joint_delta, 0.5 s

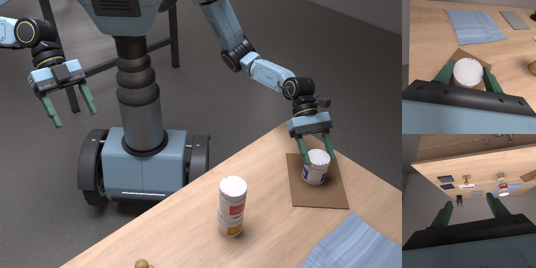R joints 80 34 -84 115 -128 60 -142, 491 -12 284, 54 46 -71, -73 67 -11, 78. L joints -11 20 40 99 -141 48 -19, 390 598 88, 79 27 -56, 33 -94 0, 63. Torso joints 183. Camera 1143 336 838, -74 -6 -67, -8 100 -1

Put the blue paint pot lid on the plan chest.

L500509510535492537525496
